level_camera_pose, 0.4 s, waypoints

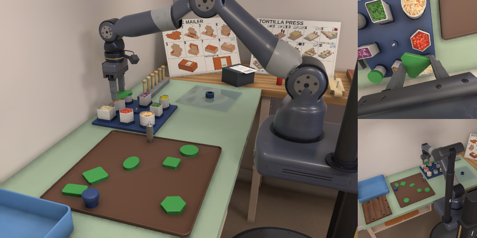R -218 422 1085, 0 100 -1, -23 0 -97, 54. Base. Camera 537, 0 44 90, 100 0 0
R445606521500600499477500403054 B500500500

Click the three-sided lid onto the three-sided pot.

R440607538500600499467499405041
